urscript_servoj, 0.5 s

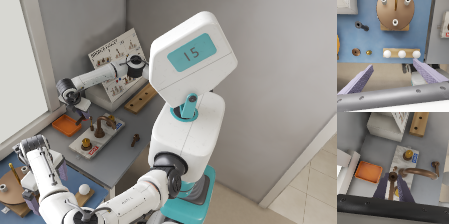R joints 100 -1 -104 58 -88 101 -33, 547 -79 178, 3 -38 -93, -100 2 -4, 27. L joints -32 121 35 111 114 -80 37, 404 338 231, 0 0 -100, 0 -100 0, 128. Torso joints 354. Base. Camera -2 649 1087, 14 -71 -69, -94 -32 14
servoj([1.7418, -0.0108, -1.8202, 1.0062, -1.5340, 1.7594, -0.5686]) # right
rq_move(200) # right
servoj([-0.5640, 2.1161, 0.6156, 1.9379, 1.9905, -1.3953, 0.6392]) # left
rq_move(0) # left
set_torso([0.354])
set_base([0.000, 0.000, 0.0000])

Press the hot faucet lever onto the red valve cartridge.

servoj([1.6259, -0.2061, -1.8270, 0.8316, -1.5012, 1.7691, -0.3985]) # right
rq_move(255) # right
servoj([-0.5631, 2.1149, 0.6155, 1.9389, 1.9904, -1.3950, 0.6394]) # left
set_base([0.000, 0.000, -0.0003])
